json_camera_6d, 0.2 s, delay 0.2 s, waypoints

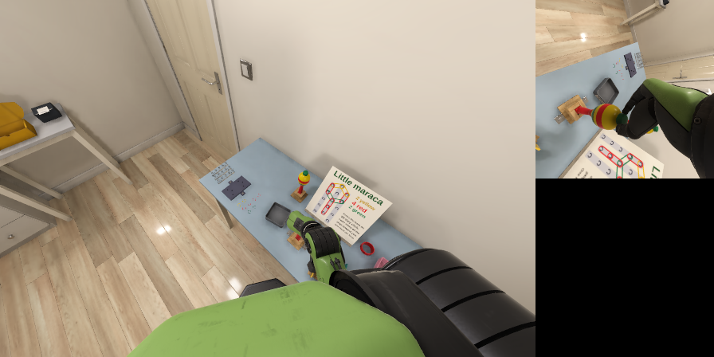R 136 172 670, 46 17 87, -80 -35 49, 11, tips 15 29 124, 15 66 126, 6 43 74, -10 40 66. Base. Head -12 55. Camera 863, 0 -57 -82
{"arm": {"position": [0.136, 0.172, 0.670], "rotation": [-0.386, 0.922, 0.020, -0.802, -0.346, 0.486], "gripper": 0.011, "thumb": [0.015, 0.029, 0.124], "index": [0.015, 0.066, 0.126], "middle": [0.006, 0.043, 0.074], "ring": [-0.010, 0.040, 0.066]}, "base": [0.000, 0.000, 0.000], "head": [-0.210, 0.959]}

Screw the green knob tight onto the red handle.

{"arm": {"position": [0.139, 0.168, 0.672], "rotation": [-0.958, 0.283, -0.035, -0.223, -0.665, 0.713], "gripper": 0.000, "thumb": [0.017, 0.044, 0.120], "index": [0.017, 0.053, 0.121], "middle": [0.006, 0.043, 0.069], "ring": [-0.010, 0.041, 0.061]}, "base": [0.000, 0.000, 0.001], "head": [-0.211, 0.959]}
